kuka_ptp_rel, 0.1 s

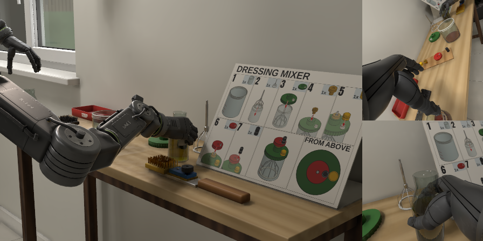R joints 29 54 -37 105 11 -40 108, 627 -272 71, 60 52 -60, 75 -63 21, 38, tips 15 8 104, 17 58 104, 3 60 105, -11 62 102, -24 59 92. L joints -3 101 12 114 119 -54 -23, 447 319 212, 6 -7 -100, -71 70 -9, 77, tips 13 5 104, 18 -84 106, 3 -84 105, -11 -84 102, -23 -81 89. Torso joints 684. Base. Camera -256 -1255 394, 65 73 -21, 74 -67 1

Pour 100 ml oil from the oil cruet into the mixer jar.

R: PTP_REL {A1 1.67, A2 0.58, A3 -0.80, A4 1.48, A5 1.57, A6 -0.43, A7 -2.08}
R: GRIP(23.0)
L: GRIP(77.2)
